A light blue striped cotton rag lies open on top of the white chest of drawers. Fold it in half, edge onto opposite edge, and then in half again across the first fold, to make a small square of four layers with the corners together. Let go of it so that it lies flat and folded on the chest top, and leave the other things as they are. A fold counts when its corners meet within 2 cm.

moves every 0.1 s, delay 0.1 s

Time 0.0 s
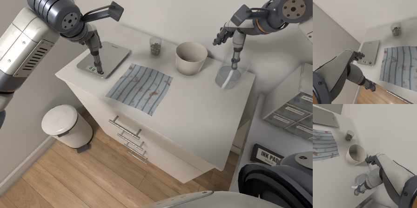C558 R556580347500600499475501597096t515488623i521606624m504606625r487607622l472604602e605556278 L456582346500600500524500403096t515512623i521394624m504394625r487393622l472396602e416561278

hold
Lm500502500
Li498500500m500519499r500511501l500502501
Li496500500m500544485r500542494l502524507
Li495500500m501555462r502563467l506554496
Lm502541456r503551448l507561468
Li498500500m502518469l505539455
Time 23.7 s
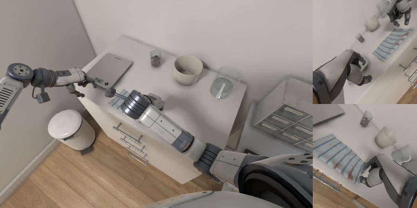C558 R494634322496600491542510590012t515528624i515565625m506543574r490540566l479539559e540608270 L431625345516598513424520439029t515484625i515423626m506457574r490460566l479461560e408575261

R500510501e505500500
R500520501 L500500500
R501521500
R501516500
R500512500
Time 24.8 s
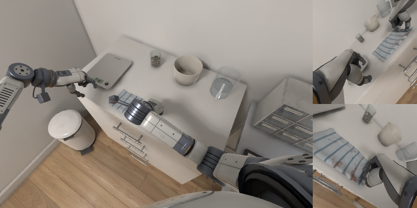C557 R494644323496600492542509590011t515528624i515563625m506543574r490540566l479539559e542608269 L431625345515598513424520438029t515484625i515423626m506457574r490460566l479461560e408575262

R512505505498493500500i500504501
R524504512499488500500i500505501
R529503517499485500500i499508502
R529503520499484500500i498510502
R525503522500484500500
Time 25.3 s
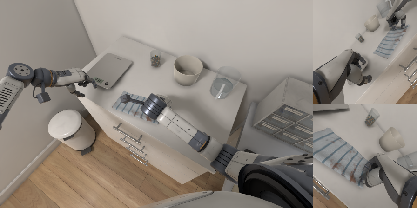C557 R506644331498600491519510598010t515528624i516561624m506543574r490540566l479539559e555607271 L431625345516598513424520438029t515484625i515423626m506457574r490460566l479461560e408575262

R522503525500484499500i498511502
R518503527499484499500i498511502
R514503527499484500500e517487517
R508503527500484500500i498511502e512487518
R504504528500485499500i498510502
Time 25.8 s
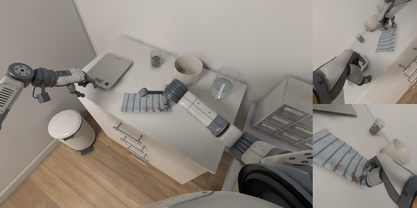C557 R512644344500600491493509599011t515528624i515565625m506544574r490540566l479539559e566601279 L431625345515598513424520438029t515484625i515423626m506457574r490460566l479461560e408575262

R499504527499485499500
R495504526499484500500
R490504525499484500500i498509502
R485504523500484500500
R481504520500484500500
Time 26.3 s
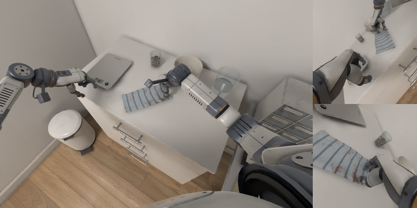C557 R508643359503600492462509592013t515528624i515567626m506544574r490540566l479539559e562595290 L431625345515598513424520438029t515484625i515423626m506457574r490460566l479461560e408575262

R478505517499484500500
R475505513499484499500i499506501
R472505510500484499500
R469505507500484500500i499505500
R468505504499484500500
